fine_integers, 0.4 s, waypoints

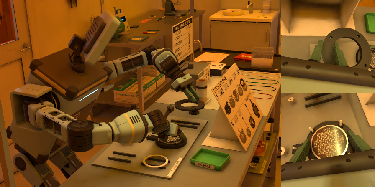R 573 14 46, -2 76 -64, 100 3 0, 96. L 611 241 139, 69 -17 -70, -23 -97 1, 27. Base. Camera 1175 -1488 832, -42 84 -34, 90 43 -5
57305,1365,4625,-16704,-17294,-7802,9648,61094,24069,13914,27956,-3199,11656,2746,0,0,0

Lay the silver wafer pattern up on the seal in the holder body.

57305,1368,4484,-16647,-17376,-7739,11000,61044,24050,13868,27941,-3190,11656,2158,-57,-22,-2
